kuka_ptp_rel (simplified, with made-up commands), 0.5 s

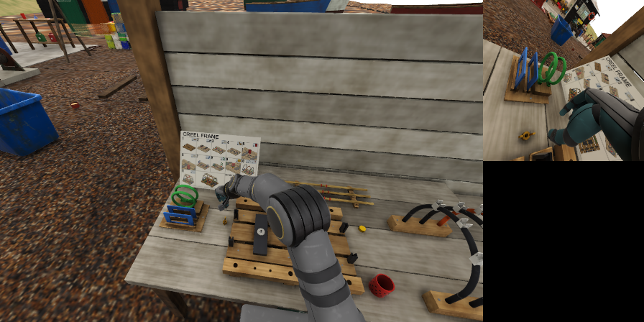R joints -30 43 0 89 38 15 -49, 519 314 151, 0 0 -100, 70 72 0, 18, tips 13 18 104, 13 60 105, 5 37 62. Torso joints 574. Base. Camera 24 171 815, 75 10 -65, 13 -99 0

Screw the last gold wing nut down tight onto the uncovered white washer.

PTP_REL {A1 8.45, A2 14.02, A3 11.46, A4 -3.77, A5 -0.02, A6 -10.90, A7 -8.32}
GRIP(14.1)
SET_thumb({thumb_x -0.7, thumb_y 1.2, thumb_z 0.2})
SET_index({index_x -0.3, index_y -1.9, index_z 0.3})
SET_middle({middle_x -1.0, middle_y -0.1, middle_z -0.6})
